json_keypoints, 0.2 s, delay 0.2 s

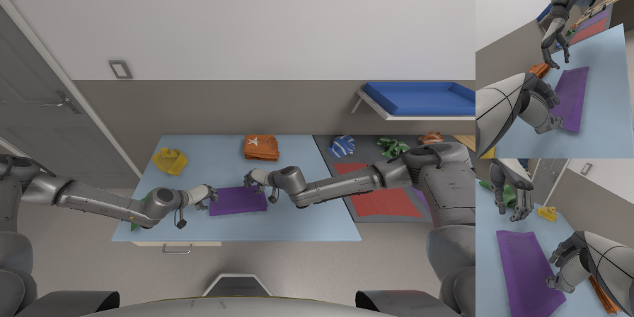R 517 -67 864, 7 13 -99, 67 73 15, 28, tips 15 29 134, 25 72 136, 6 73 135, -11 73 131. L 446 121 856, 10 -16 -98, -68 71 -18, 26, tips 15 -30 134, 24 -72 135, 6 -73 135, -11 -73 131. Base. Head 0 48. Camera 134 0 1498, 67 0 -75, 0 -100 0
{"right": {"points": [508.8, -82.9, 982.6, 501.4, -84.3, 860.4, 533.4, -49.6, 867.4], "thumb": [14.9, 28.5, 134.0], "index": [24.8, 72.3, 135.6], "middle": [6.3, 72.7, 135.2], "ring": [-11.4, 73.0, 131.2]}, "left": {"points": [433.8, 140.4, 973.8, 430.0, 137.5, 851.7, 461.4, 104.7, 860.2], "thumb": [15.2, -30.0, 134.0], "index": [24.5, -72.2, 135.0], "middle": [6.1, -72.7, 135.1], "ring": [-11.1, -72.9, 131.1]}, "base": [0.0, 0.0, 0.000], "head": [-0.001, 0.837]}

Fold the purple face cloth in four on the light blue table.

{"right": {"points": [539.5, -33.6, 986.7, 527.3, -45.2, 865.5, 550.6, -3.5, 868.6], "thumb": [14.6, 28.4, 134.0]}, "left": {"points": [447.5, 132.3, 977.1, 437.0, 139.0, 855.4, 462.0, 99.3, 860.3], "thumb": [14.6, -29.0, 134.4], "index": [24.5, -72.8, 135.1], "middle": [6.1, -72.5, 135.2], "ring": [-11.1, -72.9, 131.2]}, "base": [0.2, -0.1, 0.000]}
